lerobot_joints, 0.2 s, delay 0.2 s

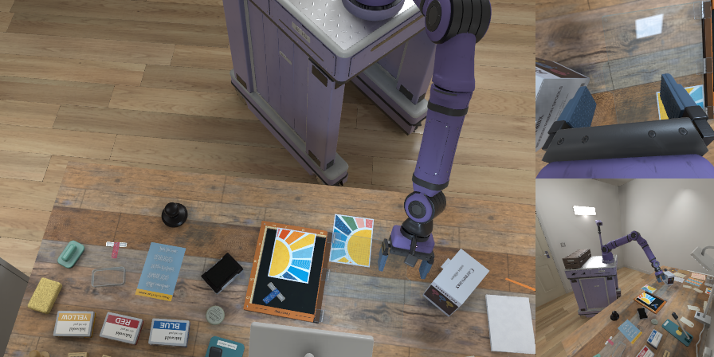R joints 25 64 -14 81 143 -6 54, 879 -553 94, 30 -48 -83, -73 -67 12, 94. Camera 1048 -1028 1417, -39 25 -89, 61 79 -5
{"j1.pos": 24.7, "j2.pos": 64.2, "j3.pos": -14.2, "j4.pos": 81.2, "j5.pos": 142.8, "j6.pos": -6.2, "j7.pos": 53.8, "grip.pos": 100}

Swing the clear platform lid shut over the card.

{"j1.pos": 25.6, "j2.pos": 70.9, "j3.pos": -13.9, "j4.pos": 74.4, "j5.pos": 142.8, "j6.pos": -7.1, "j7.pos": 55.4, "grip.pos": 100}
